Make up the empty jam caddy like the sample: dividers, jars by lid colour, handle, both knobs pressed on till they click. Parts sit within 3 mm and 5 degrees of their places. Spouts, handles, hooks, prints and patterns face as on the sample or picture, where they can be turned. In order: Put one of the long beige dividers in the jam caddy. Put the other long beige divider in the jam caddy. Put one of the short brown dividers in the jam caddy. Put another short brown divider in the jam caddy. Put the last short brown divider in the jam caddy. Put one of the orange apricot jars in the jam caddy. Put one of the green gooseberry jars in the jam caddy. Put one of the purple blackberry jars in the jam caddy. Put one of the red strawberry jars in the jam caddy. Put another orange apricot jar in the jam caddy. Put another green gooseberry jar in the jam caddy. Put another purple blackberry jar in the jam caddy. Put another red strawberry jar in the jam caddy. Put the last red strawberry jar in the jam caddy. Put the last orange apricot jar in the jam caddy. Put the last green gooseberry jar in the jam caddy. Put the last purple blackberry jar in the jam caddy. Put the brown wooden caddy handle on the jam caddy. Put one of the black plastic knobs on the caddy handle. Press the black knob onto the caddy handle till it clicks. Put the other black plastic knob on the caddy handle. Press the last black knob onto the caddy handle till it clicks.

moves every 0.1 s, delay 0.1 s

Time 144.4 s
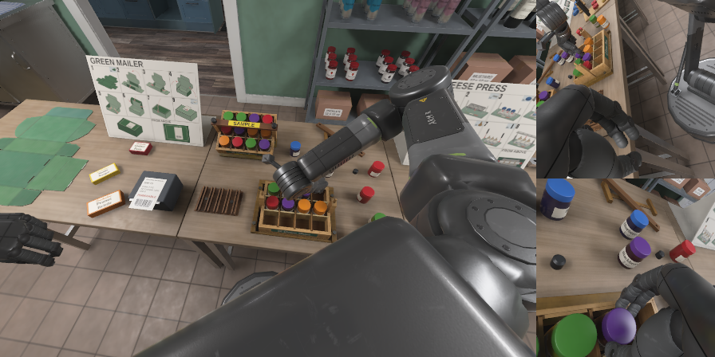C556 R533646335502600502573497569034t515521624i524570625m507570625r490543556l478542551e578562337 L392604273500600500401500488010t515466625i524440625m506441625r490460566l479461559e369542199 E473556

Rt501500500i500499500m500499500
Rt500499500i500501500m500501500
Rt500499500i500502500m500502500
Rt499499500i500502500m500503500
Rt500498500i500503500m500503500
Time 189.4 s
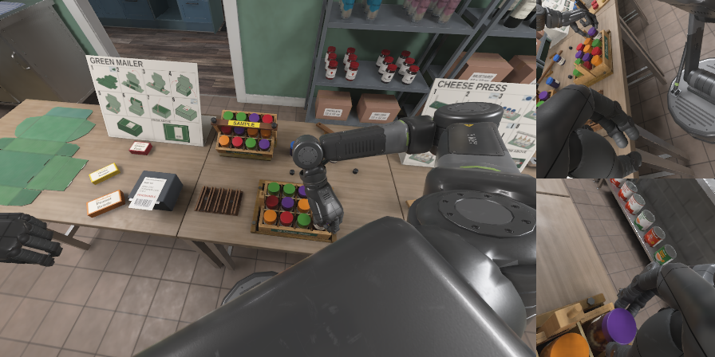C556 R542642307502600498550497414034t514521624i525570626m507570625r490542556l478542551e597572324 L392604273500600500401500488010t515466625i524440625m506441625r490460566l479461559e369542199 E473556

R500509500
hold
hold
Rt502515497i498492498m499494498r500501500
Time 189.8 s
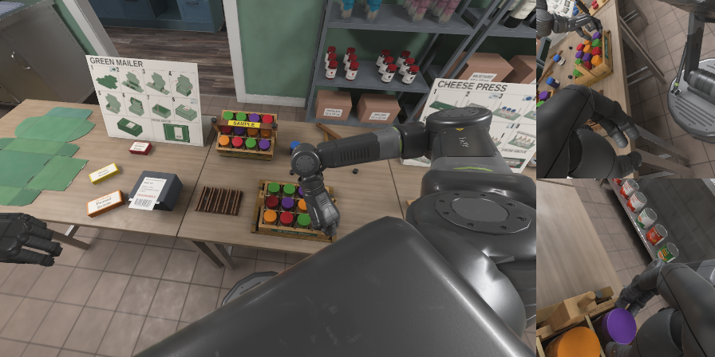C556 R542645307502600498550497414034t514521624i525570626m507570625r490542556l478542551e597573324 L392604273500600500401500488010t515466625i524440625m506441625r490460566l479461559e369542199 E473556

Rt501505499i499497499m500498499
Rt500499500i500501500m500501500r500499500
Rt500499500i501501500r500499500
Rt500498500i500502500m500502500
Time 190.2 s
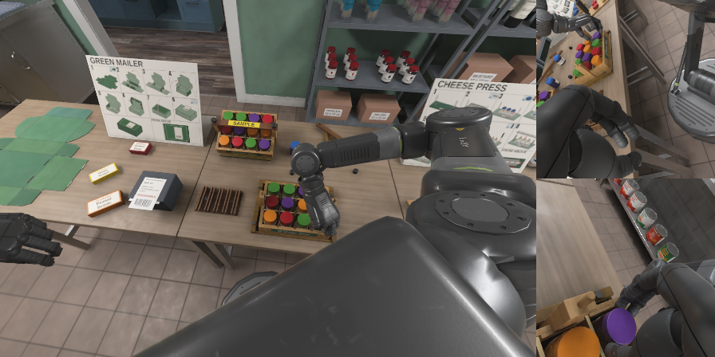C556 R542645307502600498550497414037t515519625i524571626m506571625r490542556l478542550e597573324 L392604273500600500401500488010t515466625i524440625m506441625r490460566l479461559e369542199 E473556

Rt500498500i500502500m500502500
Rt500495500i500507500m500506500r500500501l500499501
Rt500496500i500506500r500498503l500499503
R501500500t500498500r500499506l501498506
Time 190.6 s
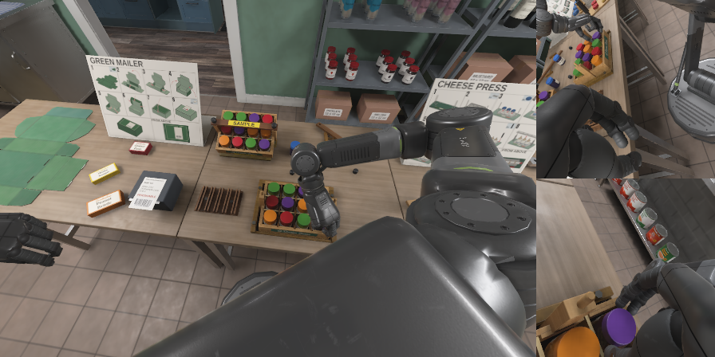C556 R542645307502600498550497414046t514515625i525577626m506577625r490541557l478541552e597573324 L392604273500600500401500488010t515466625i524440625m506441625r490460566l479461559e369542199 E473556

Rt501501500i499501500m500501500r500499504l500500504
R500498500r500500503l500499502
R500489500r500500502l500500502
R501480501500502500500
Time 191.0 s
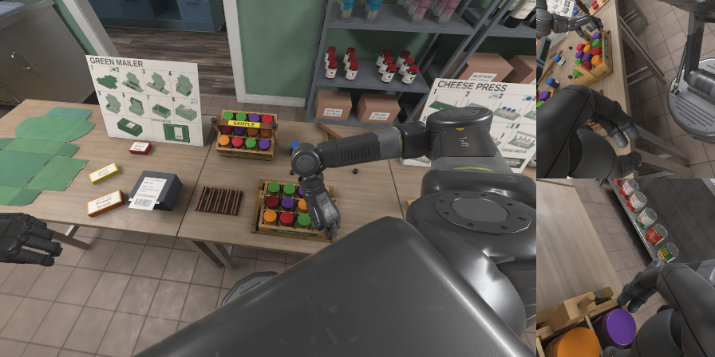C556 R542644307502600498550497414047t515516625i524578626m506578625r490540562l478540556e597573324 L392604273500600500401500488010t515466625i524440625m506441625r490460566l479461559e369542199 E473556

R502474504500508500500r500500502
R504473509500515500500r500500502l500500502
R506476515500522500500r500500502
R508480520500528501500r500500502
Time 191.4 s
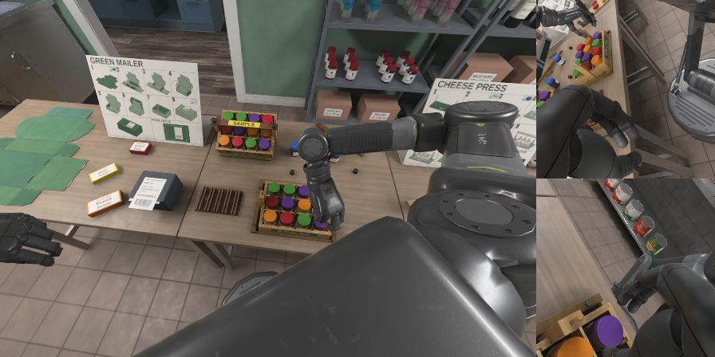C556 R543635310501600498538497407047t515516625i524578626m506578625r490540564l478540558e601568323 L392604273500600500401500488010t515466625i524440625m506441625r490460566l479461559e369542199 E473556

R509484524500533501500l501500501
R510488526500534500500
R511492527500533500500l501499501
R511494528500533500500
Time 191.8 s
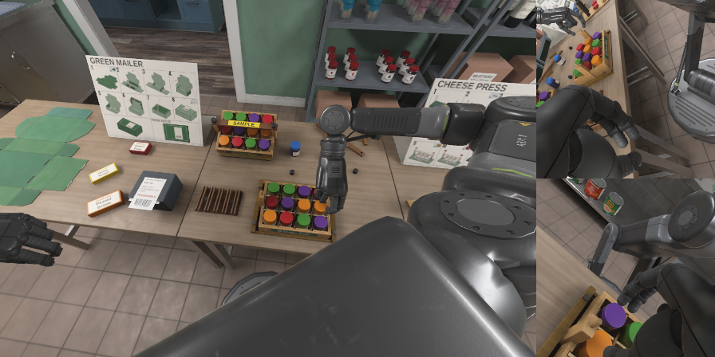C556 R547629320500600498493498400047t515516625i524578626m506578625r490540566l479540559e610562316 L392604273500600500401500488010t515466625i524440625m506441625r490460566l479461559e369542199 E473556

R511496528500534500500
R510497528500533500500
R510498528500533500500
R510499528500533500500
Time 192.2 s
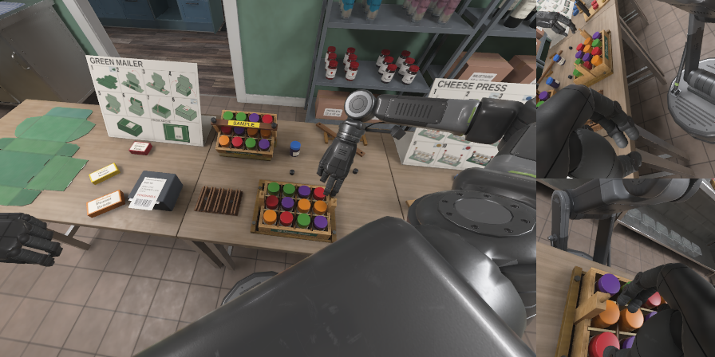C556 R551627331499600497448497415047t515516625i524578626m506578625r490540566l479539560e616557309 L392604273500600500401500488010t515466625i524440625m506441625r490460566l479461559e369542199 E473556

R511499527500533500500
R511499528501533500500
R510500528501533500500
R510500528500533500500
